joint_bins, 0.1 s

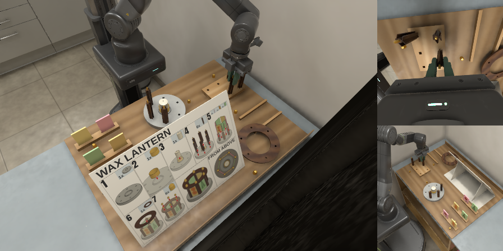R joints -31 40 83 0 57 -59, 532 209 109, 0 0 -100, 100 0 0, 15. Torso joints 462. Base. Camera 944 -339 760, -44 35 -83, 61 79 1

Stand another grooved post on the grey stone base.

128 124 126 128 134 128 19 128 128 128 128
